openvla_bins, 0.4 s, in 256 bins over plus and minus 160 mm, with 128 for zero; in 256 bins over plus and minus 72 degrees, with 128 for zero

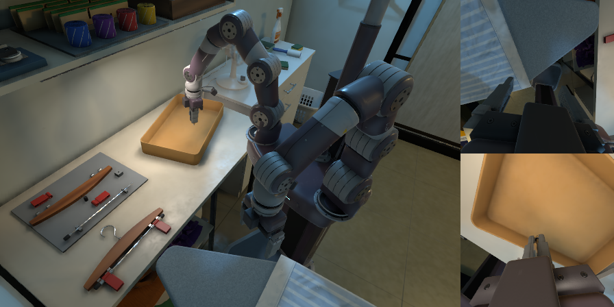R -164 -155 1231, -8 74 67, -44 -63 64, 8. L 67 202 677, -8 74 67, -53 -60 60, 94. Base. Camera 1678, 8 -74 -67

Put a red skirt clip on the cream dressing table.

128 128 128 129 128 128 0 128 128 128 128 128 128 255 117 125 114
